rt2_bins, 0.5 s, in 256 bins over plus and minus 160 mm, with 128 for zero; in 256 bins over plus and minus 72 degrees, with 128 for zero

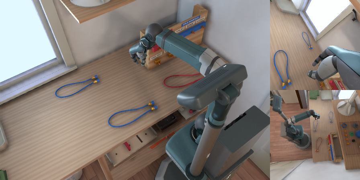R 450 119 403, -13 -9 -99, 93 32 -15, 10, tips 15 29 124, 15 64 125, 6 44 74. Base. Camera -252 579 1273, 53 -31 -79, -57 -82 -5

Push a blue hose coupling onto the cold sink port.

0 152 66 63 125 125 114 229 128 128 128 128 128 128 128 128 128 128 128 128
